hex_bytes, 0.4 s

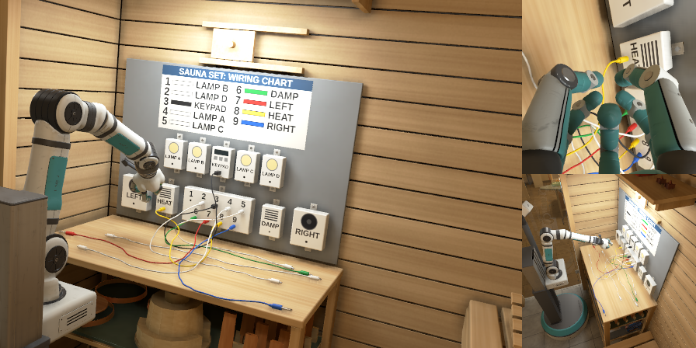R -347 428 1815, -5 65 76, 99 -8 14, 25, tips 0 -24 147, 24 -8 147, 10 13 147, 13 -17 93, -16 -5 146. Base. Camera 609, 2 17 98, 99 -11 0

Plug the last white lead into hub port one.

6E46D28E6B0B67E88BD7A800800800800800800800800800800800800800800800800800800
